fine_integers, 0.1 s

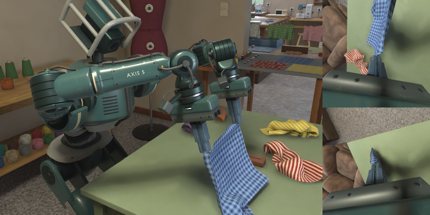R 564 -210 1009, 29 2 -96, -96 1 -29, 1. L 562 16 998, 27 0 -96, -96 1 -27, 2. Base. Camera 844 -820 1362, -52 78 -35, 84 55 -2
56412,-21024,100871,-20482,20580,-2780,85,56200,1626,99808,-20701,20844,-2885,164,0,0,0

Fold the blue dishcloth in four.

55184,-21708,104237,-20342,20437,-3021,0,55200,1015,103702,-20534,20671,-3179,19,-3,1,-1
